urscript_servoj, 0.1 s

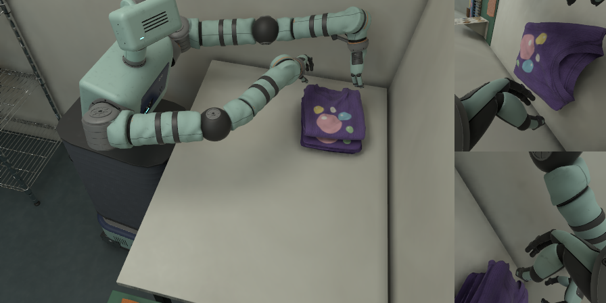R joints 112 8 -70 56 -97 37 142, 574 286 141, 40 34 -85, -6 94 34, 34, tips 12 16 105, 18 62 106, 3 62 106. L joints 99 43 -27 27 97 -106 -55, 744 330 141, 33 37 -87, -20 93 32, 34, tips 12 -16 105, 18 -62 106, 3 -62 105. Torso joints 144. Base. Camera 676 -770 1018, -22 58 -79, 94 35 0
servoj([1.9544, 0.1451, -1.2219, 0.9703, -1.6931, 0.6529, 2.4794]) # right
rq_move(149) # right
set_thumb([0.012, 0.016, 0.105]) # right
set_index([0.018, 0.062, 0.106]) # right
set_middle([0.003, 0.062, 0.106]) # right
servoj([1.7329, 0.7436, -0.4642, 0.4776, 1.7002, -1.8426, -0.9572]) # left
rq_move(149) # left
set_thumb([0.012, -0.016, 0.105]) # left
set_index([0.018, -0.062, 0.106]) # left
set_middle([0.003, -0.062, 0.105]) # left
set_torso([0.144])
set_base([0.000, 0.000, 0.0000])

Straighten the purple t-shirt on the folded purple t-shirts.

servoj([1.9513, 0.1463, -1.2190, 0.9703, -1.6902, 0.6516, 2.4760]) # right
servoj([1.7280, 0.7462, -0.4620, 0.4872, 1.7032, -1.8476, -0.9507]) # left
set_thumb([0.013, -0.017, 0.105]) # left
set_base([0.000, 0.000, 0.0001])
